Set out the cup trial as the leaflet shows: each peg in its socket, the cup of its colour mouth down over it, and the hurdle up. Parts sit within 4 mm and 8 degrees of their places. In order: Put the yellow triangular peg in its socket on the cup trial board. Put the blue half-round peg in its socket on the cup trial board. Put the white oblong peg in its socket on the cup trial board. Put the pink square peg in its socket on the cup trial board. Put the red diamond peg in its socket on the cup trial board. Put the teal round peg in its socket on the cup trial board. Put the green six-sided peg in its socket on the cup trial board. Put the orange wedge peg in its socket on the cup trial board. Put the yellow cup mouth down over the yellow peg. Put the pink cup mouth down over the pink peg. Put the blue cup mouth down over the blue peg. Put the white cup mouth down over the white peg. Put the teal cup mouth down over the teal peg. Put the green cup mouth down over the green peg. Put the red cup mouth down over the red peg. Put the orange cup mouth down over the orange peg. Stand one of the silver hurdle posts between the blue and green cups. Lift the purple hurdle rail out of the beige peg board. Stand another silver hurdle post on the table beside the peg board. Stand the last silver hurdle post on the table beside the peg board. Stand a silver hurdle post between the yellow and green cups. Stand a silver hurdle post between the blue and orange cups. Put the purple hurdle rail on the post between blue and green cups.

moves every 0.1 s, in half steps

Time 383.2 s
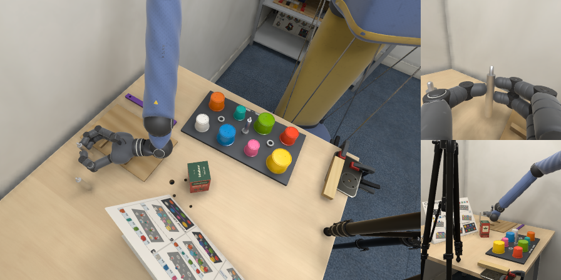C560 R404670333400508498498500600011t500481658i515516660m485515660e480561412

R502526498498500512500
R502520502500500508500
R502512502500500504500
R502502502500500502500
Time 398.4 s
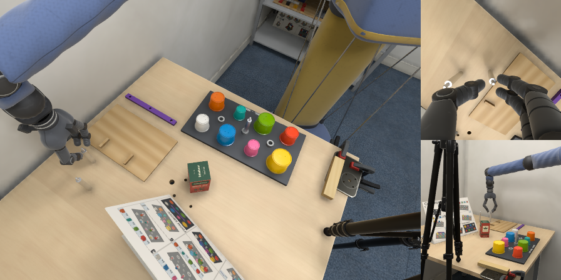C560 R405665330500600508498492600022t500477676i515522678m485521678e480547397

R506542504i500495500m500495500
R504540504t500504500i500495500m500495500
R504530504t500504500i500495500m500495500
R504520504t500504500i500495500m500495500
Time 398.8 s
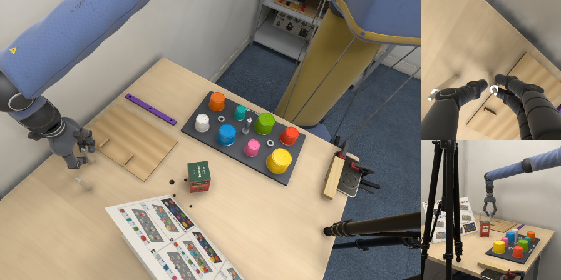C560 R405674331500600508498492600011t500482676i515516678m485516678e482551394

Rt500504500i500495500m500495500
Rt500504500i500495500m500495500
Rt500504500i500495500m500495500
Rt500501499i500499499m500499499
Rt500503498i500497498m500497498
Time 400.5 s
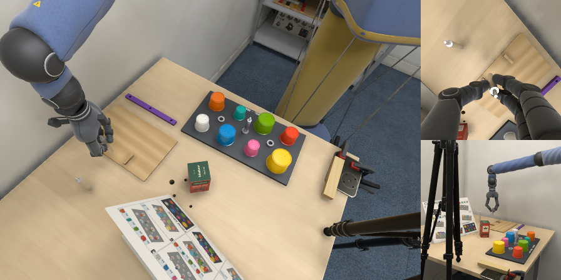C560 R428657334498600508487492599002t500486676i515511677m485510677e475537420

R604488514500486498500
R612492516500486498500
R620492518500484496500
R626492520502482496500
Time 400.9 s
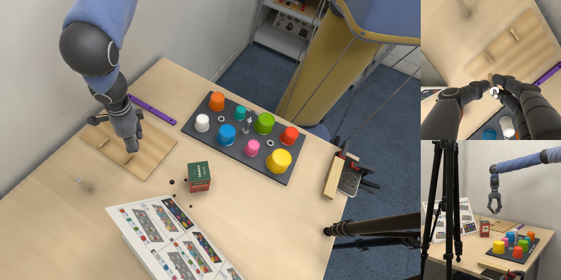C560 R452655337497600507476492597002t500486676i515511677m485510677e474532431

R626492520502484496500
R626494518500484496500
R628494517500482496500
R628492517500484496500
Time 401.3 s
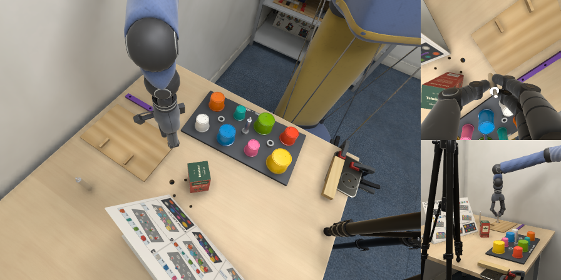C560 R480654341496600507463492593002t500486676i515511677m485510677e474529435

R626492518502484496500
R628492517502482496500
R626494518500482498500
R628494519502484498500
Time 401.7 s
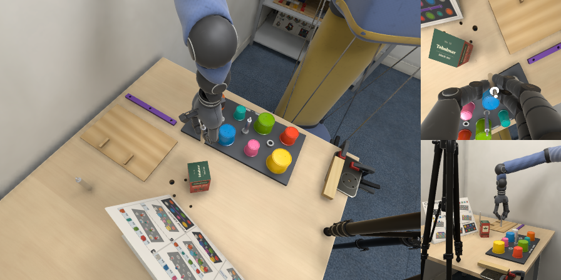C560 R507653345496600506451493587002t500486676i515511677m485510677e474531433

R628492517502484498500
R630492517502482498500
R626494518502484498500e503528446
R624494518502484498500e507528436
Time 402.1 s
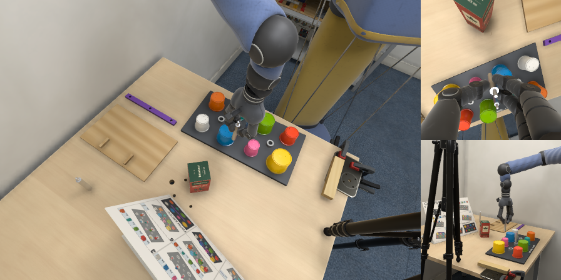C560 R535652349495600506441492580002t500486676i515511677m485510677e475537423

R618498518502484498500
R602504516502486498500
R596514514500488498500e515522430
R596530514500488498500e522512412
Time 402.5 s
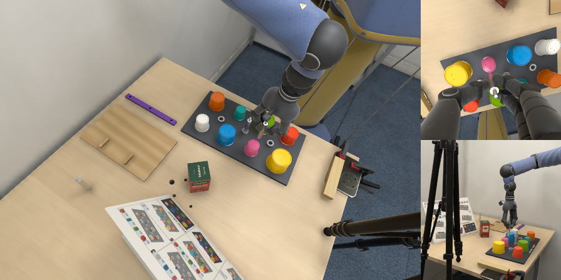C560 R558653352495600506432493573002t500486676i515511677m485510677e478544406

R586542512502488500500e522512410
R554546509502492500500e519508438
R524540506e507500474
R508524506e500498498
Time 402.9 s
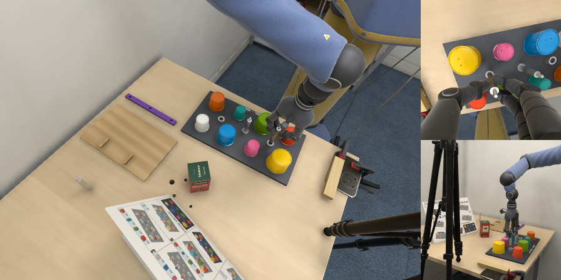C560 R571664353495600506428492569002t500487676i515511677m485510677e483546389

R502508504e498494506
R502502502
R502502502
hold
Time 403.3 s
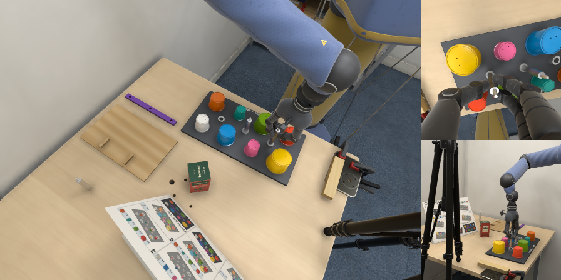C560 R571665354495600506428492569002t500487676i515511677m485510677e483546388

R502498500
hold
Rt500505499i500496499m500497499
Rt500503499i500497499m500498499
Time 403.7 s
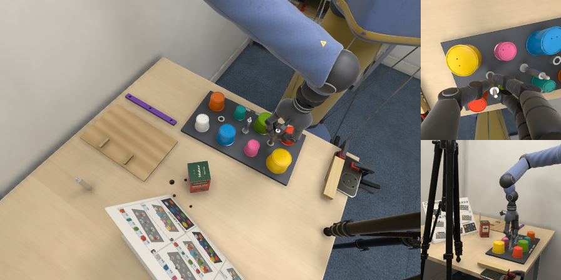C560 R571666353496600506428492569002t500487676i515511678m485510677e483546389

hold
hold
Rt500504498m500497499
hold
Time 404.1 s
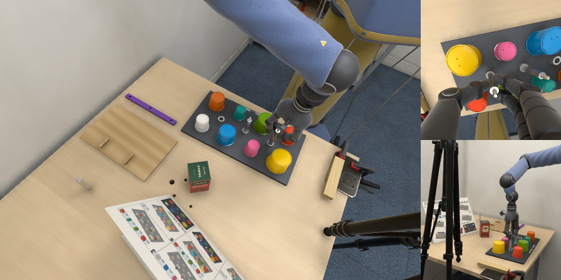C560 R571666353496600506428492569002t500486676i515512678m485510677e483546389

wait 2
R502498502
hold
R500498502
hold
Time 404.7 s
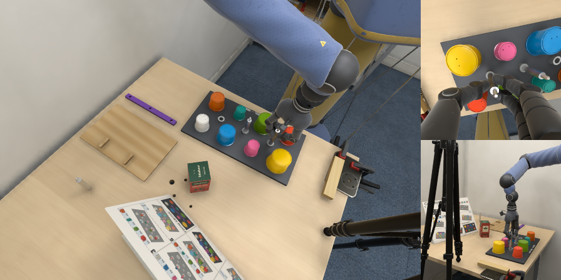C560 R571666353496600506428492569002t500486676i515512678m485510677e483546389

hold
hold
R504498502
R508498502502500504500e506498482
R508500504e508494478
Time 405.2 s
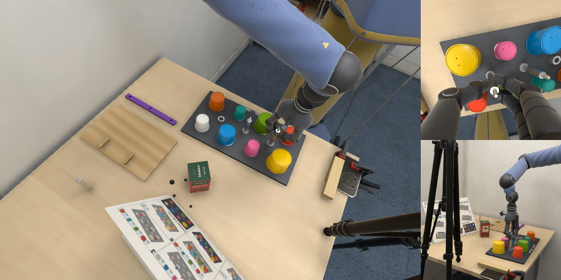C560 R572666354494600507428491569002t500486676i515512678m485510677e484546386

R504504502502500502500e504494490
R502508502e502498498
R502508502e500496500
R502508502e498502506
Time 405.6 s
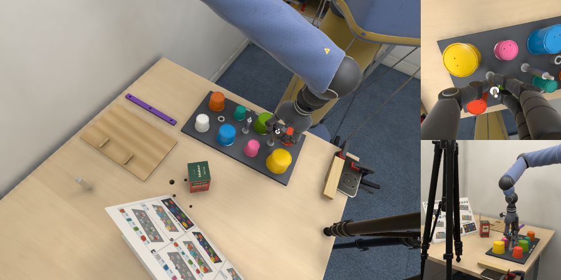C560 R572668354494600508428490569002t500486676i515512678m485510677e485545384

R502508502e500506506
R502508502e498502506
R500508502
R502508502
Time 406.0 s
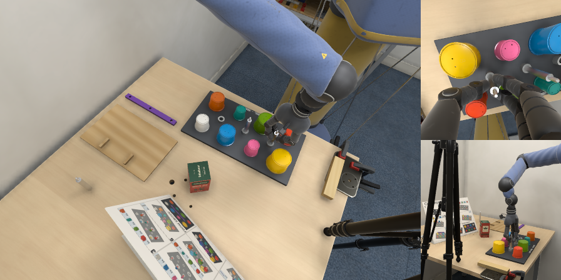C560 R571671354494599508428490569002t500486676i515512678m485510677e485546383

R502508502
R502506502
R502496502t500505499i500495499
Rm500496499
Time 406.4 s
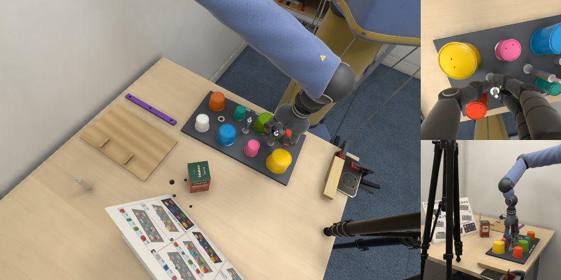C560 R571672354494600508428490569001t500487676i515511678m485510677e485546383

Ri500495498
Rt500505498
Ri500494498
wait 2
R502496502t500504498i500496498m500497499
R502494502t500501500i500500499m500501500
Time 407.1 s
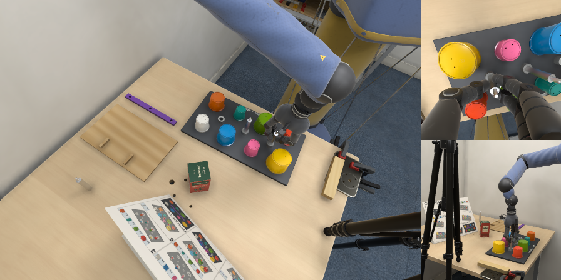C560 R571672354494600508428490569001t500487676i515511678m485510678e485546383

Rt500491501i500509500m500510501
Rt500490501i500510500m500511501
Rt500490500i500510500m500511500
Rt500496500i500505500m500505500
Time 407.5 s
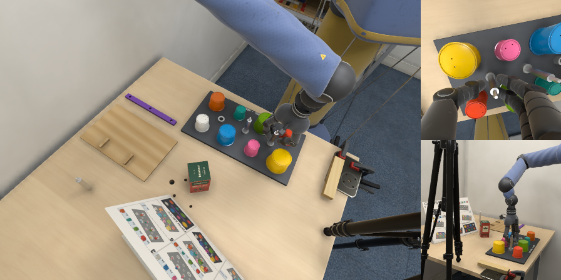C560 R571671354494600508428490569022t500477677i515521678m485521678e485546384

Rt500499500i500501500
Rt500501500
Rm500499500
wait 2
R502482502
R502462502t500499500i500501500m500501500
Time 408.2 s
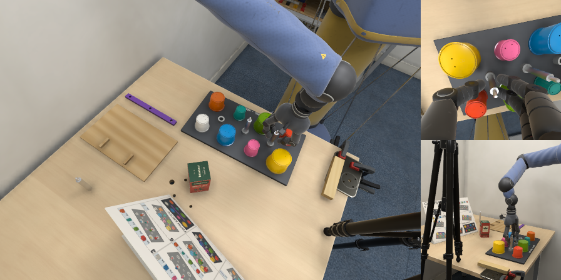C560 R571670354494600508428490569021t500477677i515521678m485521678e485546384

R498430500500502500500
R488408496500510500500
R458426487500532502500
R428458479502552502500
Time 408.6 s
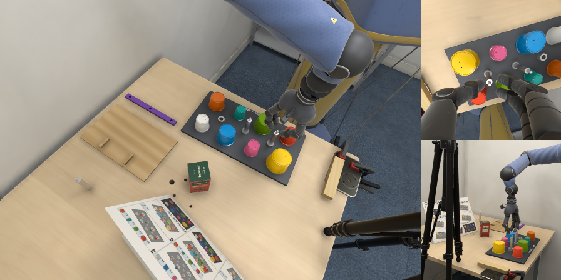C560 R567654352495600508437491577023t500476677i515522678m485522678e481539392

R414480476502560500500
R412492476500560500500
R412496476498562502500
R414496476498560502500
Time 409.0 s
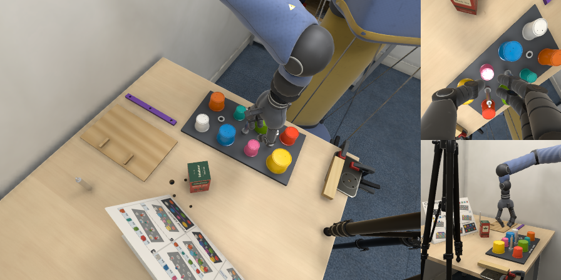C560 R547652347499600510478490597023t500476677i515522678m485522678e476535410

R412496476500560502500
R412496478500562502500
R414496478498562502500
R414496476498560502500
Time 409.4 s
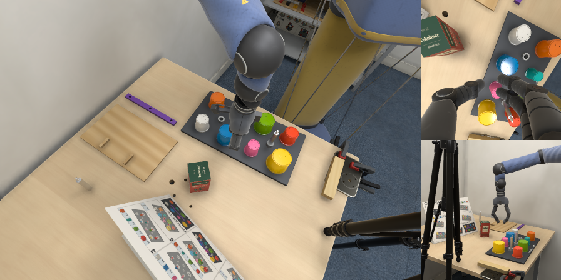C560 R527652341504599509526490596023t500476677i515522678m485522678e475533422

R414496476498560502500
R414496476498562502500
R414496478500560502500
R416496478500560502500
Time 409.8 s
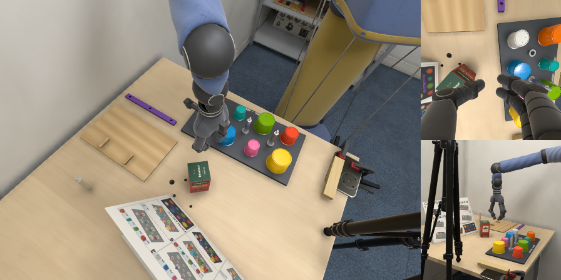C560 R507652335508599507567490574023t500476677i515522678m485522678e474532428

R414496478498560504500
R412496478498560504500
R414496478500560502500
R416496478500560502500
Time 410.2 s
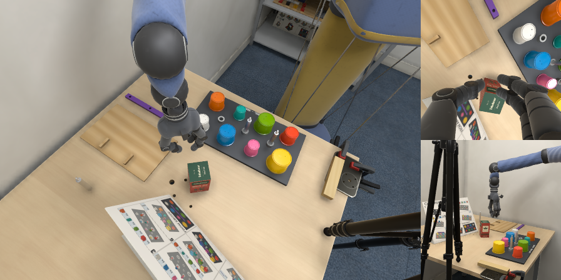C560 R487652330509600503593490535023t500476677i515522678m485522678e474532429

R414496478500562504500
R414496478500562504500
R414496478498560502500
R416496478498560502500
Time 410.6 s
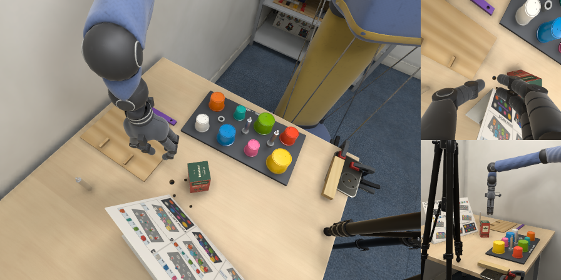C560 R467652325509600499599491488023t500476677i515522678m485522678e474532427

R416494476500560504500e501500470
R416494476500560504500e501500464
R416494476500560504500e503502462
R416496478500560502500
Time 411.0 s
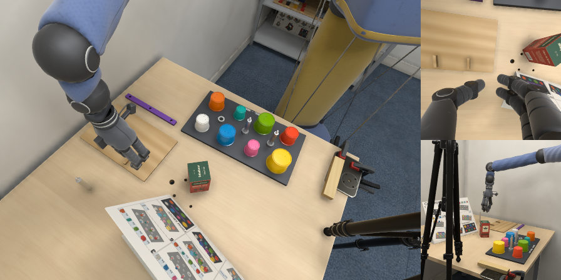C560 R447652319507600496582492444023t500476677i515522678m485522678e475532421

R414494476500562502500
R414496478500562504500
R415496474500560504500
R416496476500560504500
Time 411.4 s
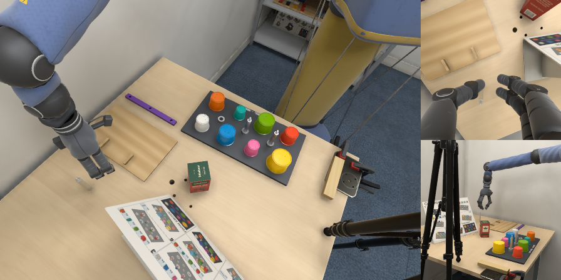C560 R428651313505600493548492413023t500476677i515522678m485522678e476534410

R420500478500558504500
R428504479500554504500
R444516483500542504500
R462524489498528504500e523526428
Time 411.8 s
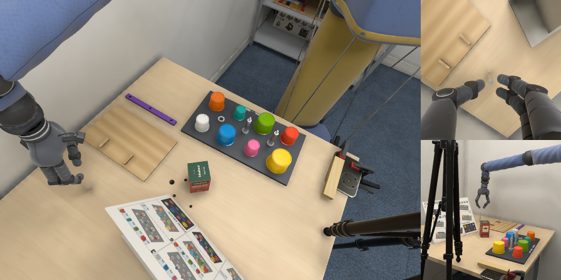C560 R411654309502600493509492401023t500476677i515522678m485522678e480538394

R482520494500514504500e519520446
R498512500500504502500
R502504502
R502500504
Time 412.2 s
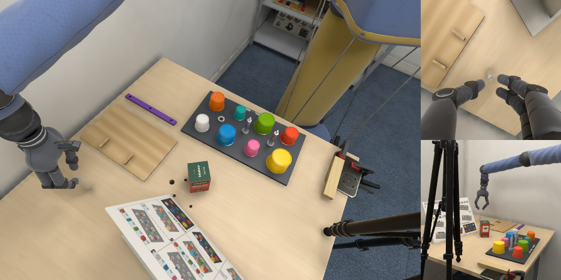C560 R408658308501600492502492400023t500476677i515522678m485522678e482540390

R506500504500500502500
hold
hold
R504496502
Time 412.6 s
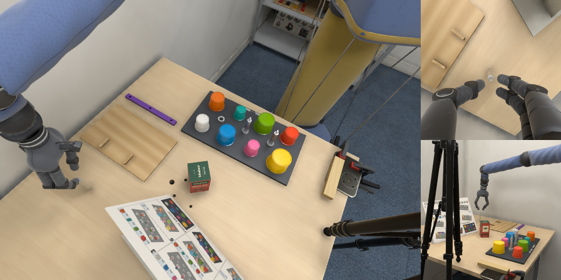C560 R408658307500600492503492400023t500476677i515522678m485522678e482540390

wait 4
R504494504
R506494504
hold
R504496504
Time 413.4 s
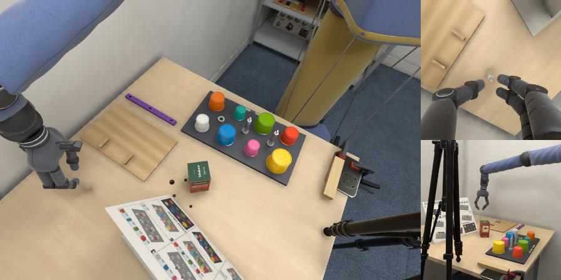C560 R408658308500600492503492400023t500476677i515522678m485522678e482540391

hold
hold
R504508506
R506522506
R506534506
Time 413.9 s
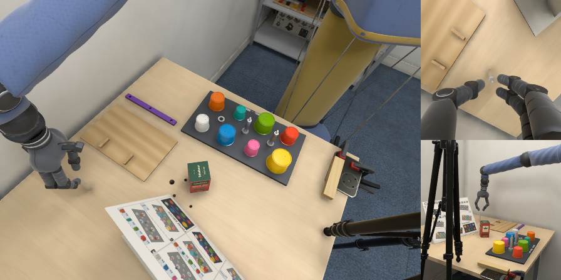C560 R408661308500600493503493400023t500476677i515522678m485522678e482541391

R506540504t500504500i500496500m500495500
R504542504t500505500i500495500
R504540502t500505500i500495500m500495500
R504530504t500505500i500495500m500494500
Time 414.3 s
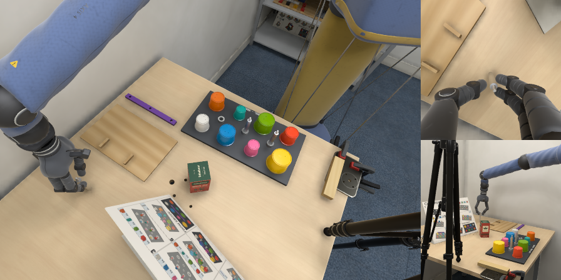C560 R408671308500600493503493400015t500481677i515518678m485518678e484547387

R504516504t500505500i500495500m500495500
R504506504t500505500i500495500m500494500
Rt500505500i500495500m500494500
Rt500501500i500498500m500494500
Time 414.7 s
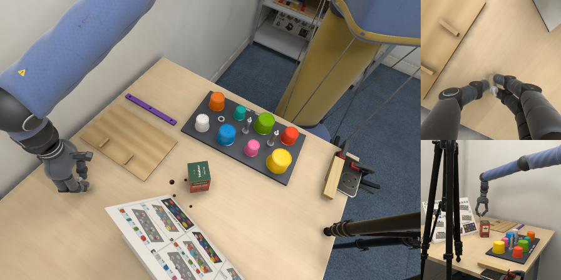C560 R408674308500600492503492400004t500486677i515513678m485512679e484548386

Rt500502499m500498499
Rt500505498i500497498m500497498
Rt500508496i500495497m500496497
R504492504t500506498i500496498m500496498
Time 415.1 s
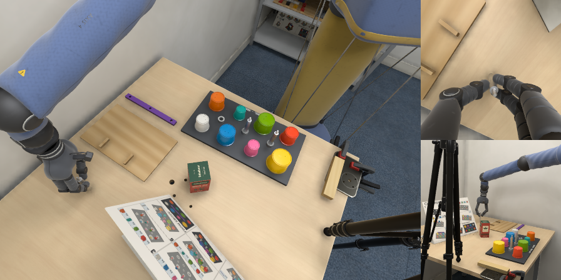C560 R408674308500600492503492400002t500487676i515512678m485510678e484548386

R504482504i500496499
R506466506t500505498i500496499
R518444512500492498500
R530428521500482498500m500495498
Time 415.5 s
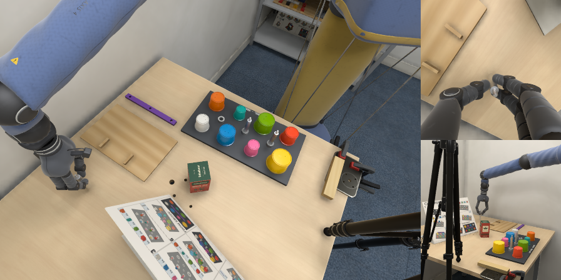C560 R409668309500600492505492400002t500487676i515512678m485511678e482544392

R545432531500472500500t500506497i500495498
R559448539500464498500t500507497m500494498
R571464545500456498500i500494498
R577478548500450498500
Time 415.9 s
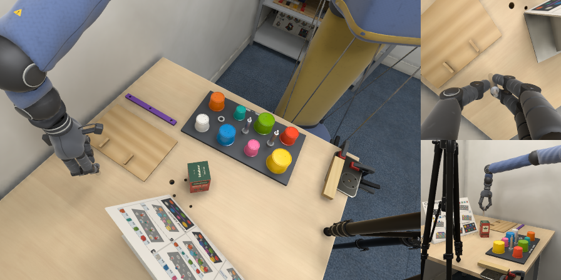C560 R421656317501600492532492405001t500488676i515512678m485510678e476536412

R585484556502444496500
R591488560502440496500
R595490562502438498500
R595492562502436496500
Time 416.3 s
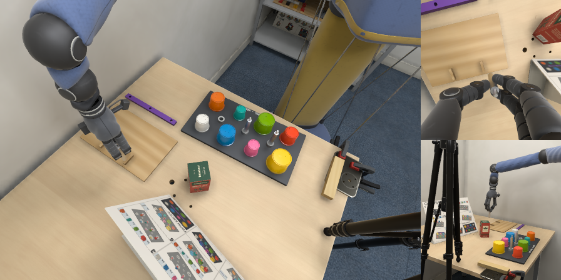C560 R441654329504600495569494428001t500488676i515512678m485510678e474532430

R597492562500436496500
R595492560500438496500
R595494562502436498500
R597494560502436498500
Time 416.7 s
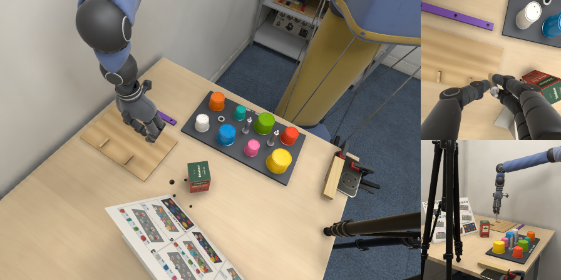C560 R461653343506600498595494469001t500488676i515512678m485510678e474529444

R597492560502438496500
R595492562502438496500
R595492562502438498500
R595494562502438498500
